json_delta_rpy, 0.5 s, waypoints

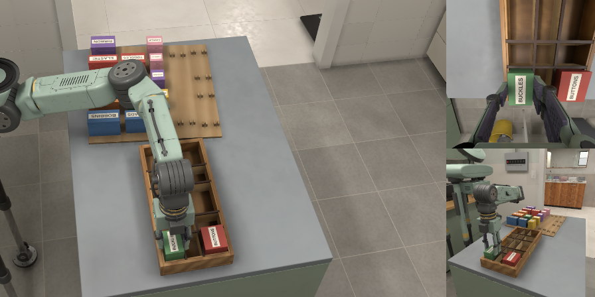R 600 -442 962, 0 0 -100, 100 0 0, 43. Base. Camera 462 -1129 2136, 21 61 -76, 97 -23 8

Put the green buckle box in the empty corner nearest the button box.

{"arm": {"position": {"x": 0.1, "y": -0.2, "z": -11.2}, "rotation": {"roll": -0.1, "pitch": 0.0, "yaw": 0.0}, "grip": 0.29}, "base": {"forward": 0.0, "left": 0.1, "turn_left": 0.0}}
